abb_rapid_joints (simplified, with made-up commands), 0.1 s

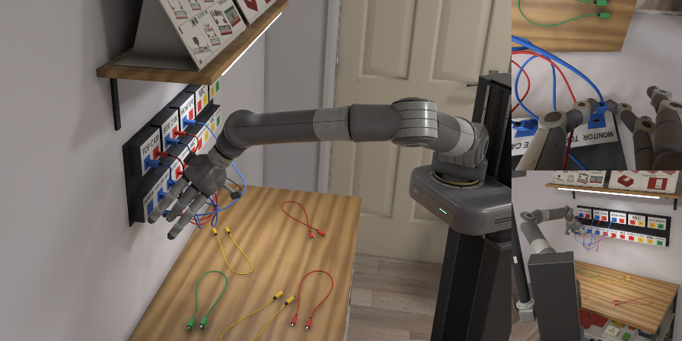R joints -36 64 -74 83 -89 -52 91, 841 -108 1097, 56 -22 -80, 53 84 14, 12, tips 0 -11 175, 30 95 177, 0 25 179, -30 95 176. Torso joints 826. Base. Camera 1164 1232 1852, -34 -84 -42, -93 37 1
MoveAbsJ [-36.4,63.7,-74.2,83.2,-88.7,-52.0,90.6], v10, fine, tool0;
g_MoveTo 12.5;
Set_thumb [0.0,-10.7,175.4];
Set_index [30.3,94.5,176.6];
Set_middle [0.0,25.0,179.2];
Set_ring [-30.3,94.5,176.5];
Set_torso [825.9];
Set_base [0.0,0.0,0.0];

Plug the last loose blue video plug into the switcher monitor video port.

MoveAbsJ [-34.6,63.7,-73.8,81.3,-88.7,-52.6,90.9], v150, fine, tool0;
g_MoveTo 0.0;
Set_thumb [0.0,20.9,156.4];
Set_index [30.3,95.0,175.8];
Set_middle [0.0,-28.2,147.9];
Set_ring [-30.3,94.4,176.5];
